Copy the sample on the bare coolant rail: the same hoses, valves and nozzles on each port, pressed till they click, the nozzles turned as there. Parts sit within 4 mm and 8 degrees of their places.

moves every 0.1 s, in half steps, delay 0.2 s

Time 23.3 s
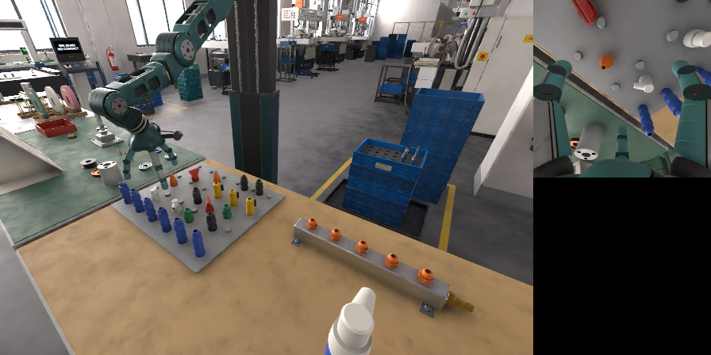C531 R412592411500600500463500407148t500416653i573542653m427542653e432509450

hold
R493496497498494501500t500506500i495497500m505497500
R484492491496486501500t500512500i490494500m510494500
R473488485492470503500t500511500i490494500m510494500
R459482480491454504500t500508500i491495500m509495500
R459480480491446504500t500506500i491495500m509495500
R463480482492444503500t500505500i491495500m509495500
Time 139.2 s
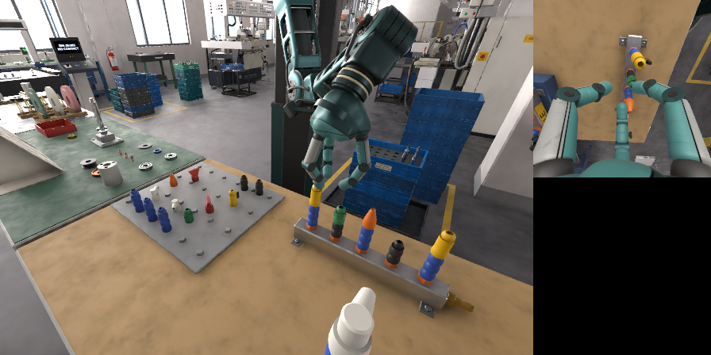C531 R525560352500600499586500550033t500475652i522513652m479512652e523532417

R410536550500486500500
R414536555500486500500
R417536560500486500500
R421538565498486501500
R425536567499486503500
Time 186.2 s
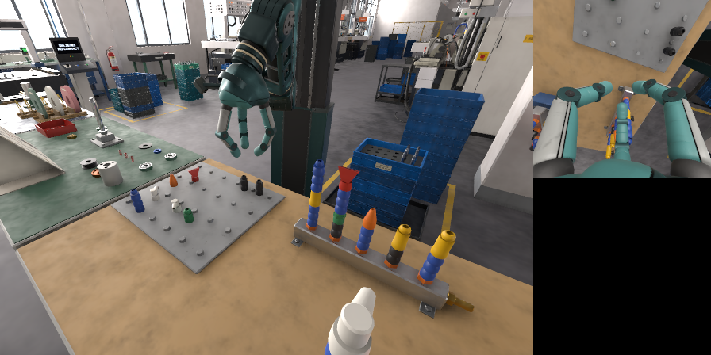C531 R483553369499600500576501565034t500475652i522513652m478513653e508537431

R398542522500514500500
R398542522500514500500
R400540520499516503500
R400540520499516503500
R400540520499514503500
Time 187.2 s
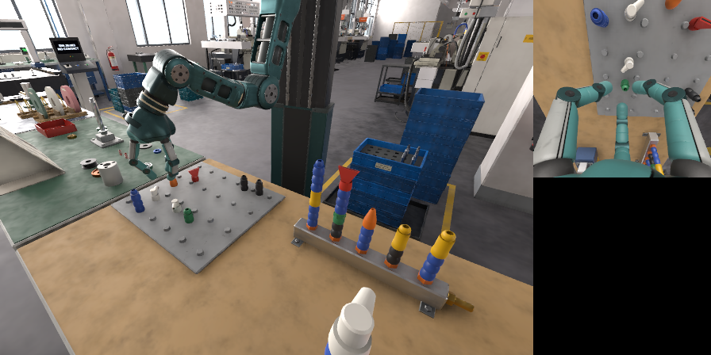C531 R432574381501600500590500543034t500475652i522513652m478513653e494536433

R408536518499512503500
R427526514499510503500
R454516507499508503500
R480508502
hold
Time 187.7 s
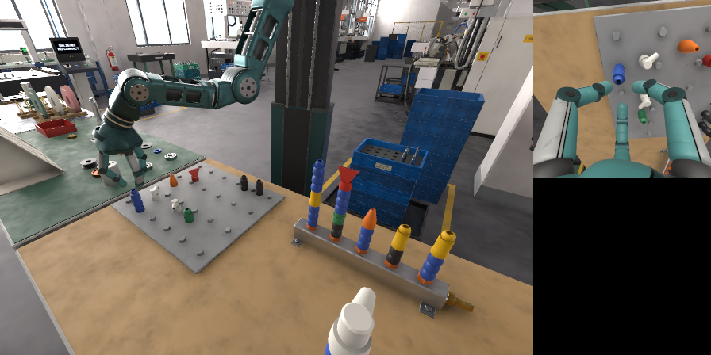C531 R409583386501600500595499532034t500475652i522513652m478513653e481530429

R502498499
hold
hold
R502520499
R502538499
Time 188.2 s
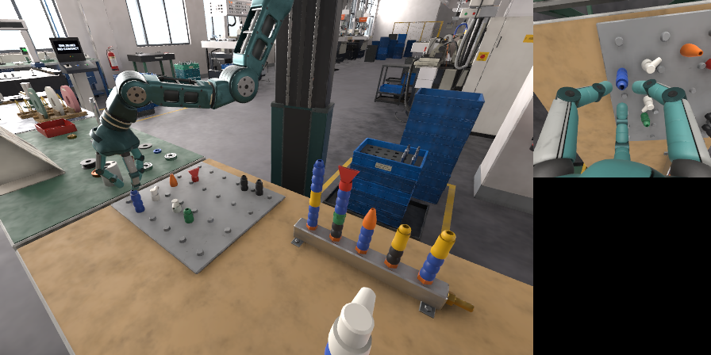C531 R408583386500600500595500531034t500475652i522513652m478513653e479530429

R502546499
R501540497
R502530499
R500520500
hold
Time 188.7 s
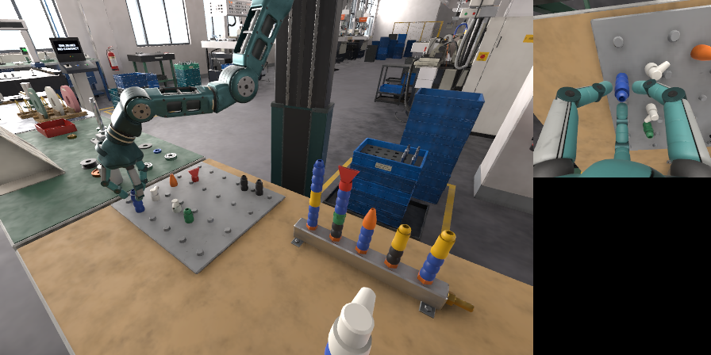C531 R408593386500600500595500531034t500475652i522513652m478513653e479530428

R500502500
hold
Rt500505500i496498500m505497500
R500500500
Rt500505500i496498500m505497500
Rt500505500i496498500m505497500
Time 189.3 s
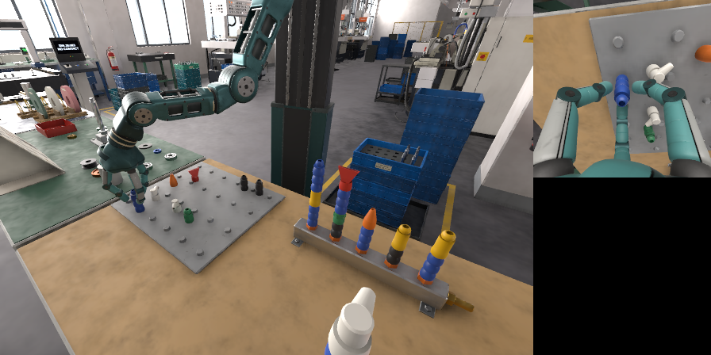C531 R408594386500600500595500531029t500478652i520512652m480511653e479530428

Rt500505500i496498500m505497500
Rt500505500i496498500m505497500
Rt500505498i494497498m507496497
Rt500514492i482490489m519489488
Rt500523486i471483479m529483477
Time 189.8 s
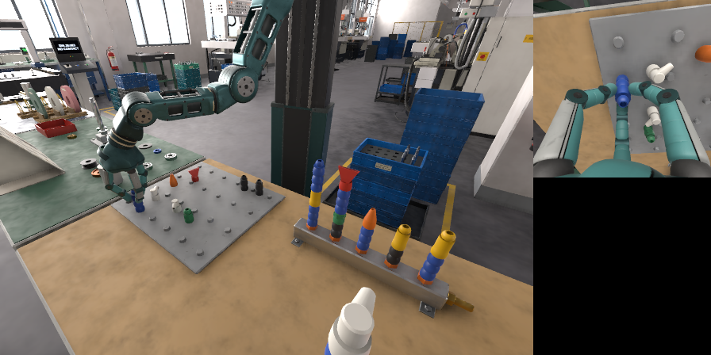C531 R408594386500600500595501531019t500483653i517510653m485509654e479529428

Rt500525484i469482476m531482474
Rm531482475
Rt500524485i470483477m530483476
hold
hold
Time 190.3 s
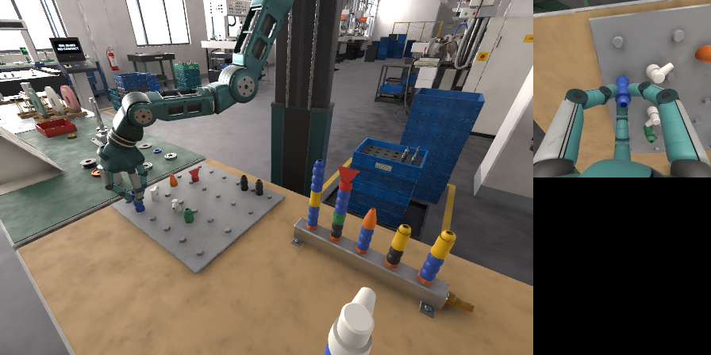C531 R408594386500600500595500531015t500485652i515509652m487507652e479530428

R500478500
R502452499498504504500
R512424492489510512500
R524412481482518522500
R541420464468530532500
R560438449456540535500
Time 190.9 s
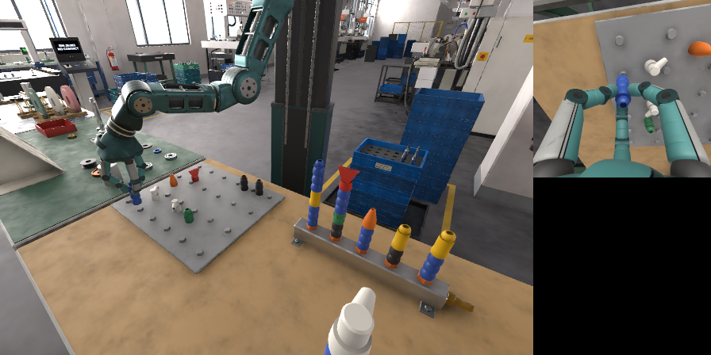C531 R409583384493600495596508526015t500485652i515509651m487507652e485533431

R570456440447542532500
R571470434439540525500
R574480432433540515500
R576484431432538503500
R578486429434534489500
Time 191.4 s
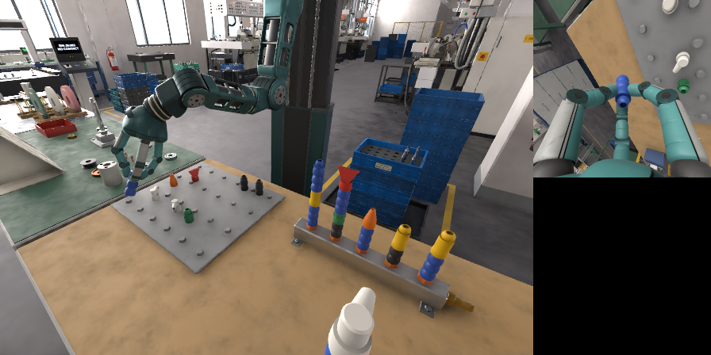C531 R423569371463586465593535486015t500485651i515509651m487507652e502538439

R580488430440530476500
R583488433449528462500
R584488435457526452500
R586488438463526446500
R591486442467526442500
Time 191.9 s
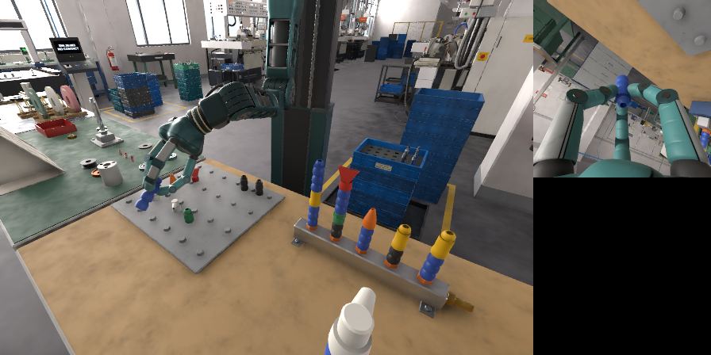C531 R444565352455563437583503444015t500485651i515509651m487507652e508539440

R595484447471524437500
R595486451473524436500
R599486456477524435500
R600484462480524436500
R602484468483524434500
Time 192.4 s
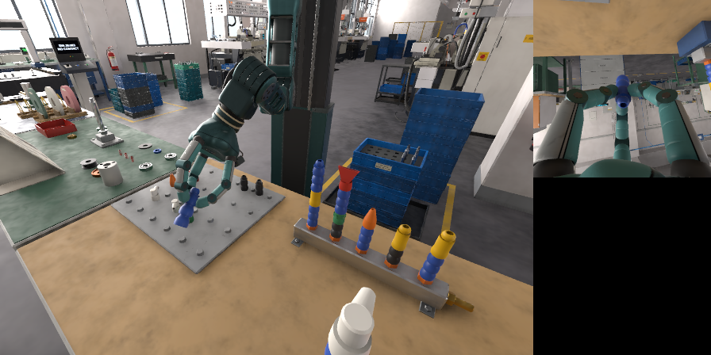C531 R469561337471562427554447434015t500485651i515509651m487508652e508537430

R604486474485524433500
R605484479488524433500
R606484485492524432500
R608484491497524432500
R608484494502524433500
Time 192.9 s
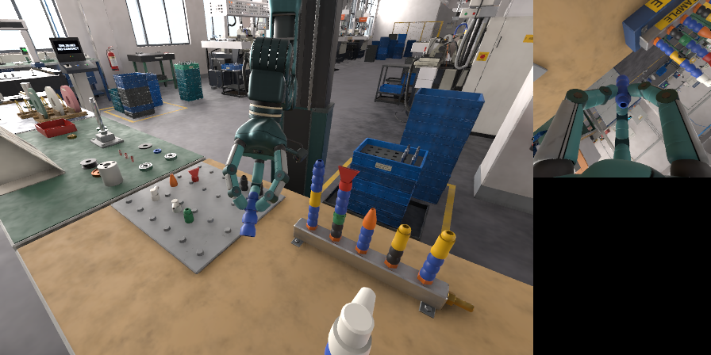C531 R496558330489562422497422438015t500485651i515509651m487508652e509535423

R608482498515526437500
R608482501530528441500
R606484502542532449500
R604486503554536458500
R603488504561538468500
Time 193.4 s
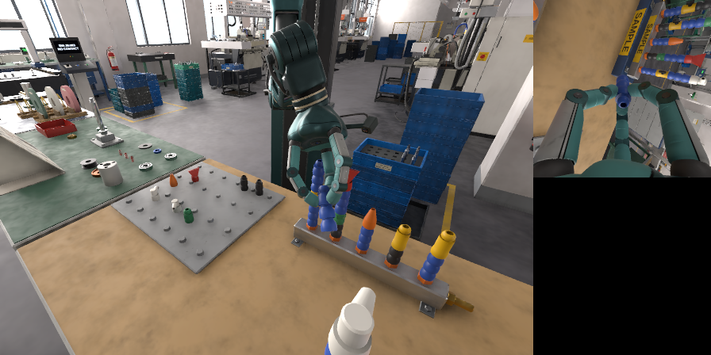C531 R528554329508573432437451440015t500485651i515509651m487508652e513532415

R598490505564540480500
R594494506565542492500
R589502506563542500500
R571512507549534505500
R548520506533524506500
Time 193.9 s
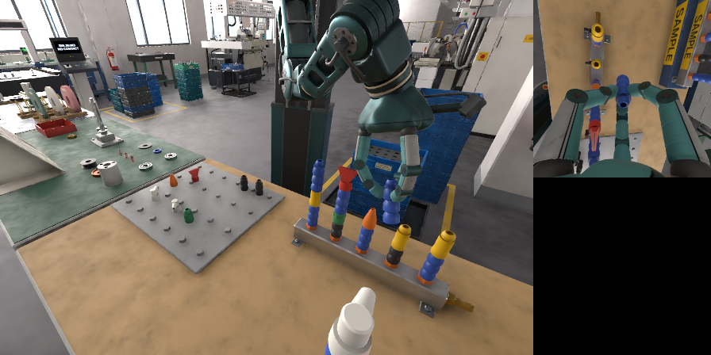C531 R555553332506598479411496455015t500485651i515509651m487508652e525517395

R521514502515512504500t500523486m531483475
hold
hold
R498500501
R500504500500500500500
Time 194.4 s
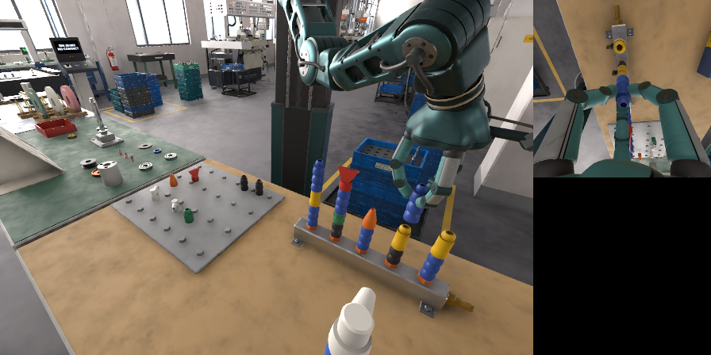C531 R563556334500600500405500469015t500485651i515509651m487508652e529512391

R503516501499500503500
R503526501501500504500
R501528502
R500522500498500501500
R500518500
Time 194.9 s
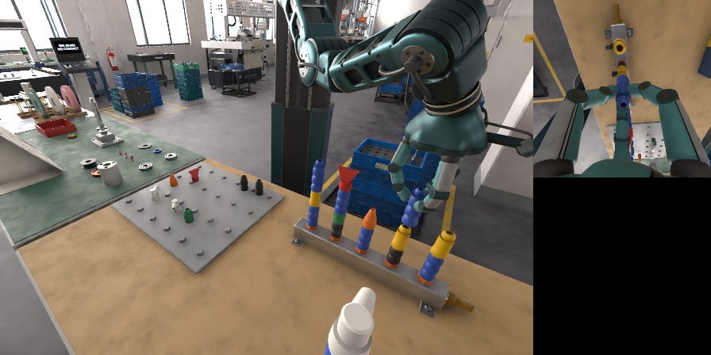C531 R563560334498600500405498469015t500485651i515509651m487508652e530513391

R500514500m531483475
R500512500m531483475
R498512501m531483475
R498514501m531483475
R498516501m531484476
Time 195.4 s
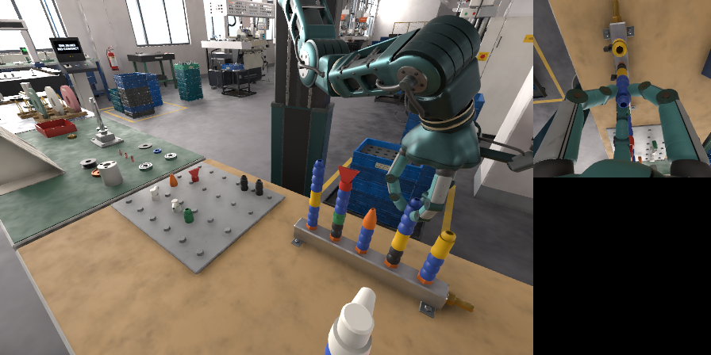C531 R563564334498600499405498469015t500485651i515509651m487508652e530513392

R498516501t500523487m531484476
Ri470483478m531484476
Rm531484476
Rm531484476
R501502497500500500500m531484477
Rm531484477
Rm531484476
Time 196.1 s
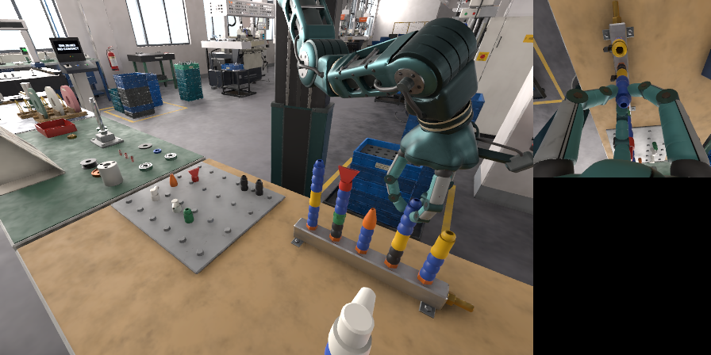C531 R563564334498600498405498469015t500485651i515509651m487508652e529513392

Rm531484476
Rm531484476
R500500500m531484476
Rm531484476
Rm531484476
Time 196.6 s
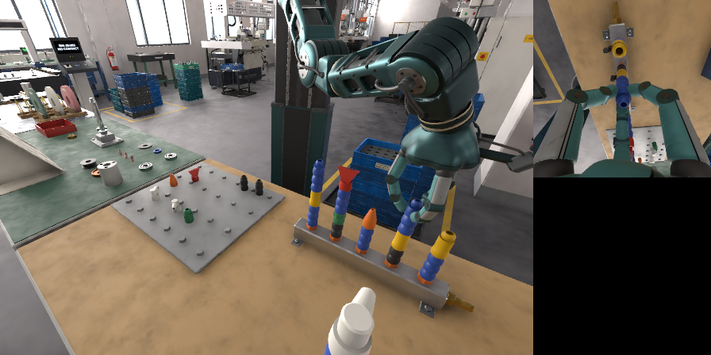C531 R563564334498600498405498469015t500485651i515509651m487508652e529513392

Rm531484476
Rm531484476
Rt500520489i473485482m528486481
Rt500509496i488493494m513494494
Rt500499500i499500500m500500501
Rt500499500i501500500m499500500
Rt500499499i501501499m499501499
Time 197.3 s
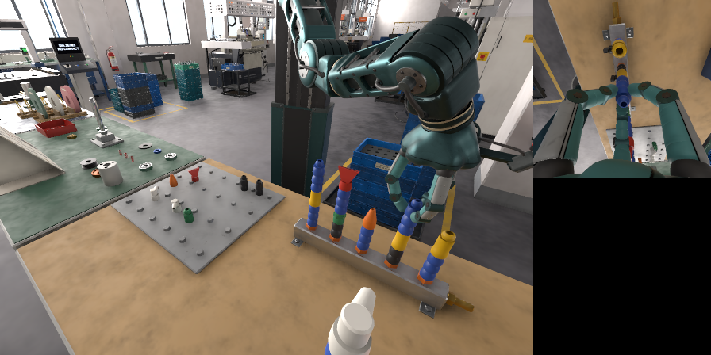C531 R564564334498600498405498469017t500484652i516509652m486508653e529513392

Rt500498499i501501499m499501499
Rt500496500i503502500m496502500
Rt500493501i506503500m493504500
Ri504502501
Rm497502500
R500498500
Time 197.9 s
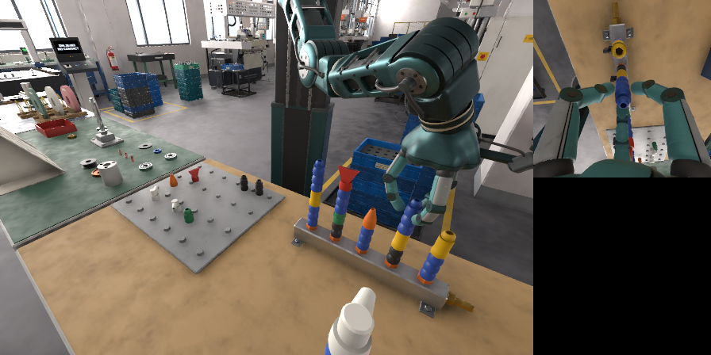C531 R564564334498600498405498469030t500477652i521512652m480511652e529513392

R498484501503500501500
R498466501
R494460495495504496500
R484462487489508491500
R458456485483518483500
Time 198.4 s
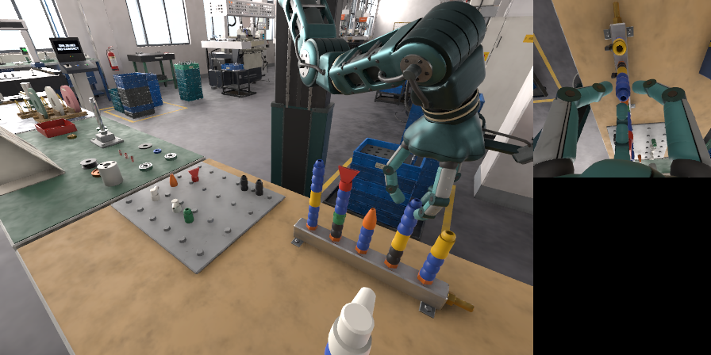C531 R563559334498600499405498469034t500475652i523513653m478513652e530513391

R432444489479526476500
R410454506481530476500
R401474525488530482500
R399494540496528488500
R403506550502528492500
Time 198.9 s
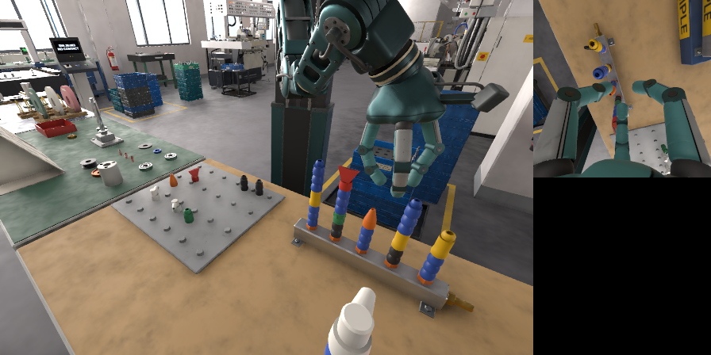C531 R548548332513597482401511488034t500475652i523513653m478513652e519521398

R409518555505528494500
R413526560511528495500
R418532564512528496500
R423534568512526496500
R426536573515526497500
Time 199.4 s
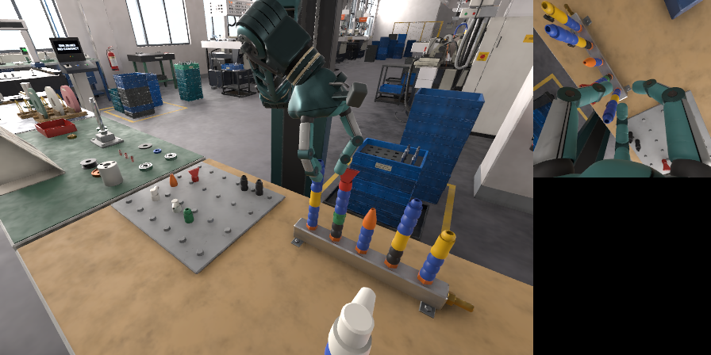C531 R521552348516597482403519517034t500475652i523513653m478513652e506532418

R431540577515528497500
R440542578515528497500
R444544580515528497500
R446544584516530499500
R451546585516530499500
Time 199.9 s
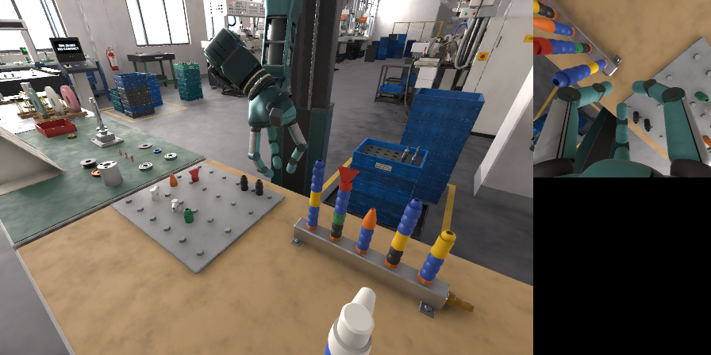C531 R503563369516598490412519543034t500475652i523513653m478513652e505538436

R455548587514530500500
R458550587513532501500
R463550587511532502500
R465552587511530505500
R463554587508528512500
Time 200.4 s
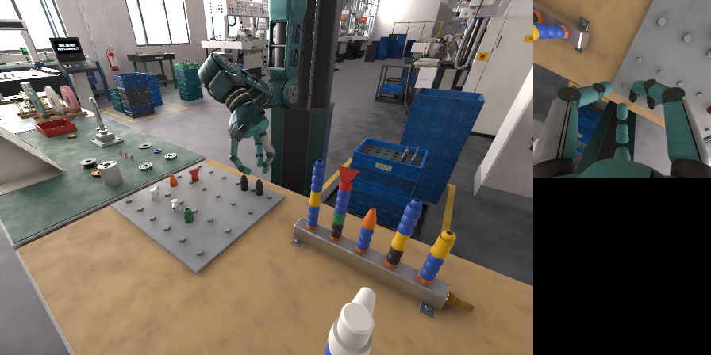C531 R491575392516599497429514569034t500475652i522513653m478513652e513539452

R461554585505528518500
R466544570505522521500
R472532551504514519500
R480518528502506513500
R491506508502502506500
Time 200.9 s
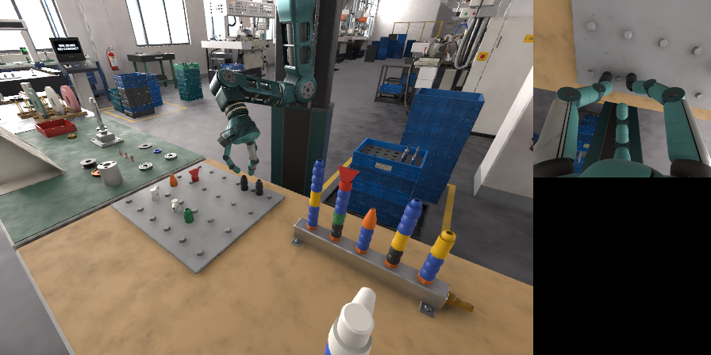C531 R483587411504600499444503583034t500475652i522513653m478513652e526538459

hold
R499500498
hold
hold
R500520500
R497538499
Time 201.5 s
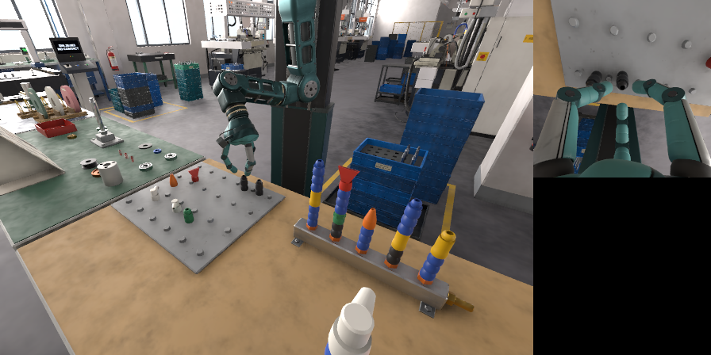C531 R481588413500600500445500584034t500475652i522513653m478513652e529537460

R498544501
R498540501
R500530500
R500520500
hold
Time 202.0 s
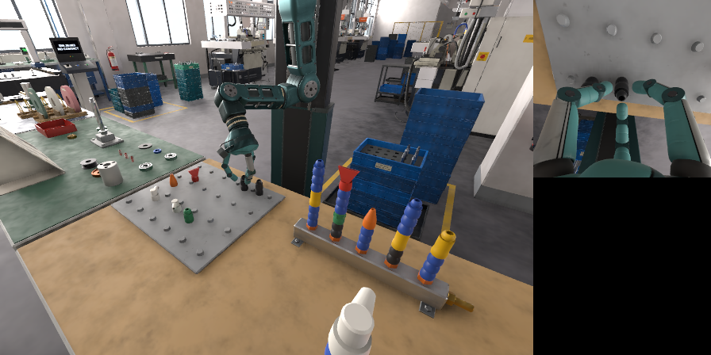C531 R480597413500600500445500584034t500475652i522513653m478513652e529537460

hold
hold
Rt500505500i495497500m504498500
hold
Rt500505500i495497500m504498500
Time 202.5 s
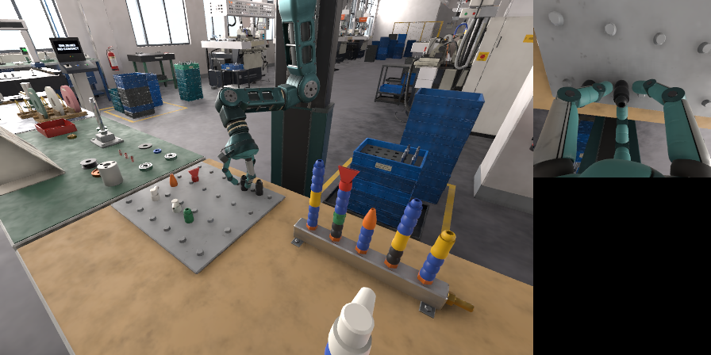C531 R480599413500600500445500584033t500475652i522513653m478512652e528537460

Rt500505500i495497500m504498500
Rt500505500i495497500m504498500
Rt500505500i495497500m504498500
Rt500505498i493496496m506497497
Rt500514492i481489488m518490489
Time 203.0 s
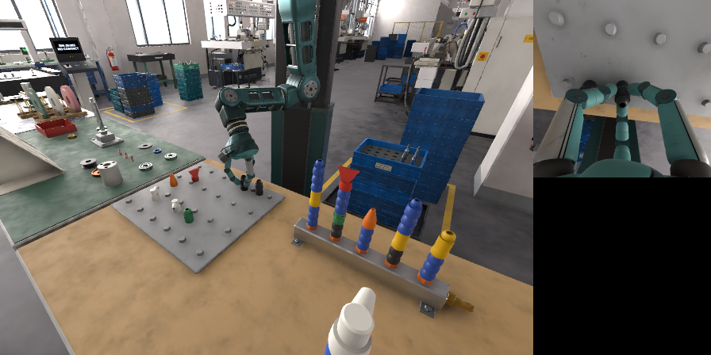C531 R480599413500600500445500584019t500483653i516509653m483510653e529537460

Rt500523486i471483478m528484479
Rt500525484i469482475m530482477
Rt500524485i469482476
hold
hold
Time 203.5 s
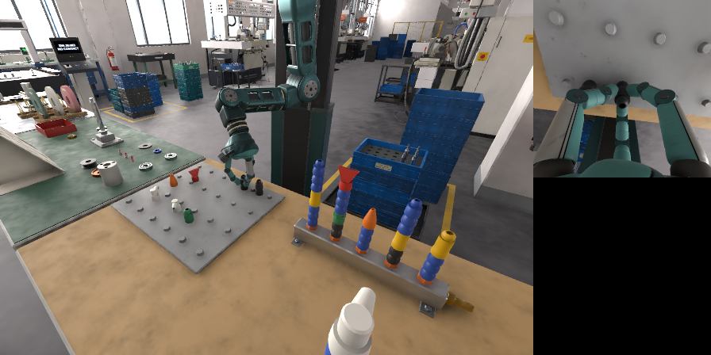C531 R480599413500600500445500584015t500485652i514508652m485509651e529537460

R500478500
R502452499
R511426495500498500500
R521408488500494500500
R541410474500490500500
R562424462500486500500
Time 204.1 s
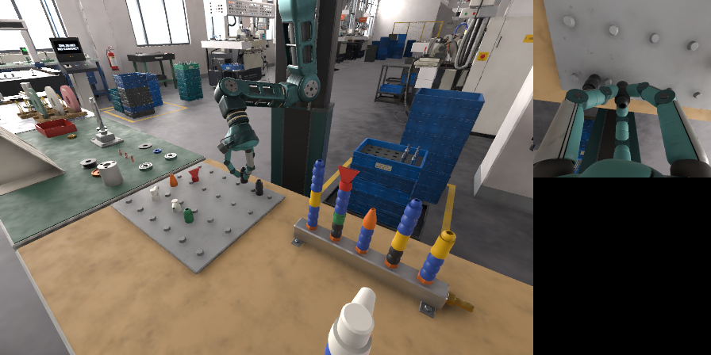C531 R481590413500600499445500583015t500485651i514508652m485509651e529537460

R576438455502484499500
R581448449501482497500
R585456444499480498500
R587462443499480498500
R586466438499480498500
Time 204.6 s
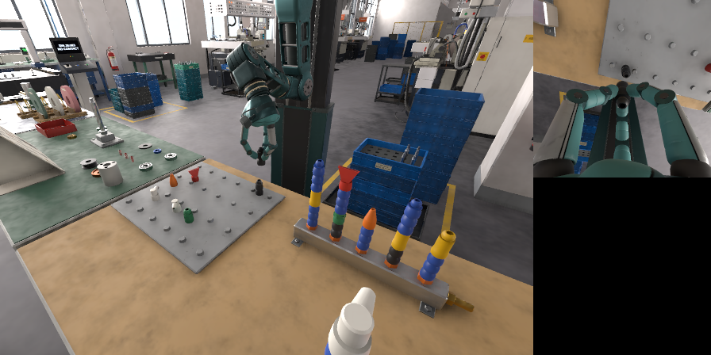C531 R497571403499600500435499576015t500485651i514508652m485509651e523538465

R585468436499480498500
R585468434501480497500
R585468434501480497500
R582468432499480498500
R579468428499480498500
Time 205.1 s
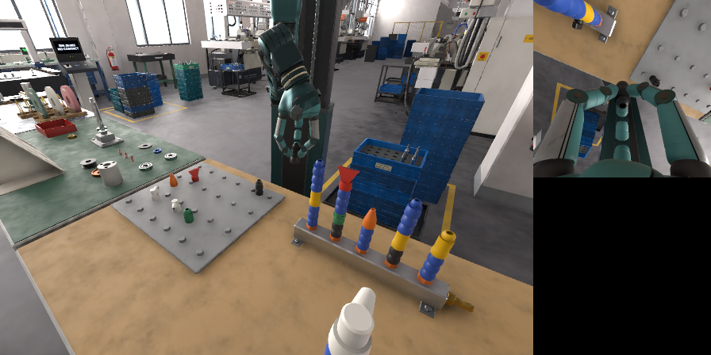C531 R522560385499600500421499561015t500485651i514508652m485509651e512539448

R578468427499480498500
R575468426501478497500
R571468424501478497500
R570466422499480498500
R569466421499480498500
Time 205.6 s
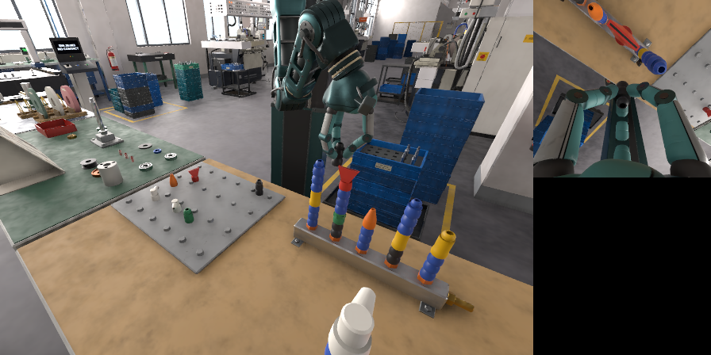C531 R543552366499600501411499545015t500485651i514508652m485508651e518534422

R568468419499480498500
R566470416499480498500
R563476415499480498500
R562484414497480499500
R560498415497480499500
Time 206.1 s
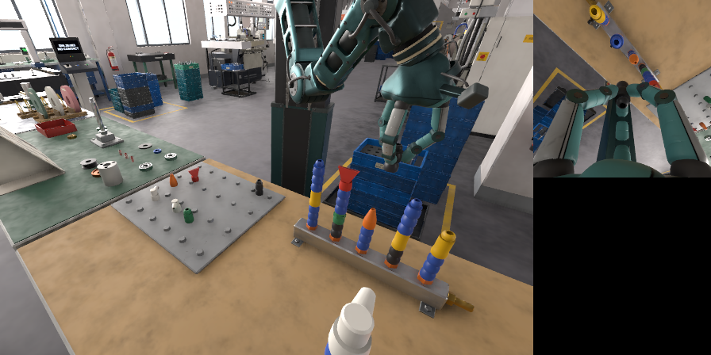C531 R561544345499600501404499527015t500485651i514508652m485508651e529520400

R553528425499482498500
R541556440498486497500
R522564468496492498500
R506556488
R497534499
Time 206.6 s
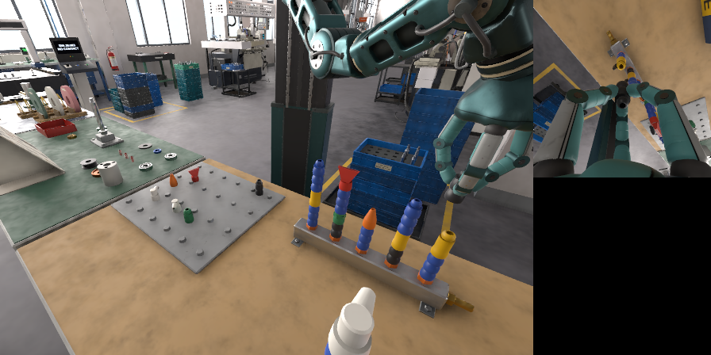C531 R575550325500600501401500512015t500485651i514508652m485508651e535507388

hold
hold
R500502500
R500504500
R501516497497500499500
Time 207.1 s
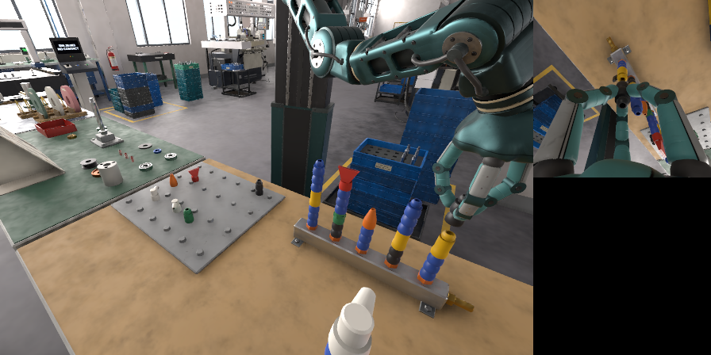C531 R575556325500600499401500512015t500485651i514508652m485508651e535508389

R501528497495500496500
R499530498495500496500
R499522498
R500516500
R500514500
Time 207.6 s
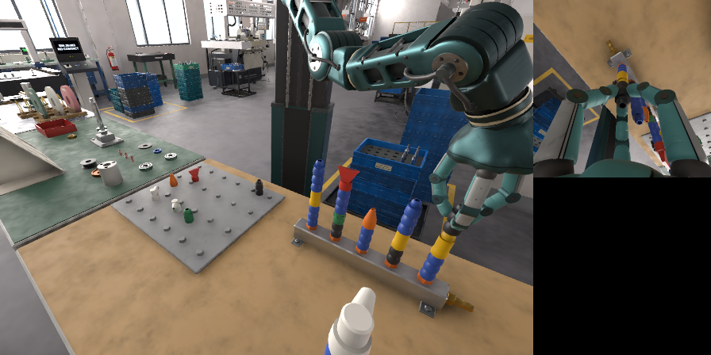C531 R575561324502600497401502512015t500485651i514508652m485508651e534510390

R500514500
R501514502i469483476m529484479
R499514503
R499516503
R498516501
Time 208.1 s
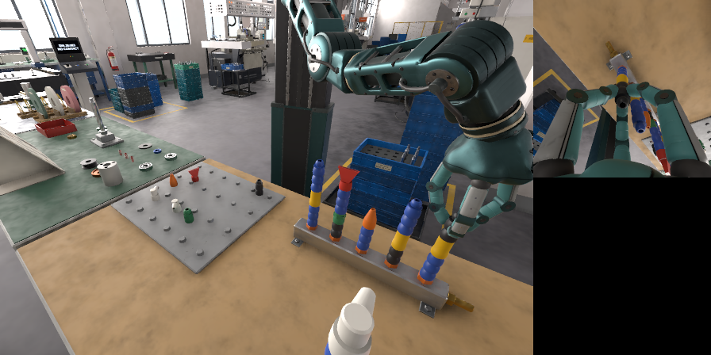C531 R575564324502600496401502512015t500485651i514508652m486508651e534510390

hold
hold
R502502496500500500500
hold
hold
hold
